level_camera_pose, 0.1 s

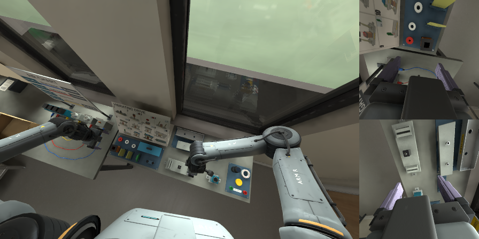R 76 787 4, 0 100 0, 28 0 96, 94. L -511 791 158, 0 100 0, -28 0 -96, 94. Base. Head 8 69. Camera 967, 0 93 36, 100 0 0
R519697251500600500528500596094 L372698289500600500472500404094 B500500500 E500500

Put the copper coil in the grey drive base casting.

R519696255500600500523500597078 L373702287500600500473500404066
